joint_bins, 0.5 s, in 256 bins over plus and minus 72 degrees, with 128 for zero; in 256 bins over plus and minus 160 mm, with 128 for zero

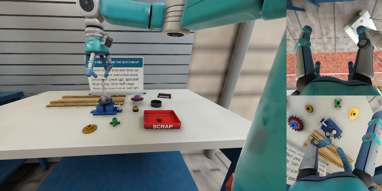R joints 89 51 -70 79 97 -95 0, 539 -227 175, 0 1 -100, 67 74 0, 24, tips 0 -19 123, 96 0 109, 0 19 123, -94 0 111. L joints 64 51 -42 101 -99 109 -34, 471 249 130, 0 0 -100, 0 -100 0, 126, tips 0 73 123, 73 0 123, 0 -73 123, -73 0 123. Torso joints 431. Base. Head -46 18. Camera 142 -67 217, 66 -68 -32, -72 -70 0

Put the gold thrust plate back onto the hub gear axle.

128 128 128 128 128 128 128 223 128 91 129 110 128 139 128 168 129 144 128 138 128 128 128 128 128 128 128 255 128 128 128 128 128 128 128 128 128 128 128 128 128 128 128 128 128 128
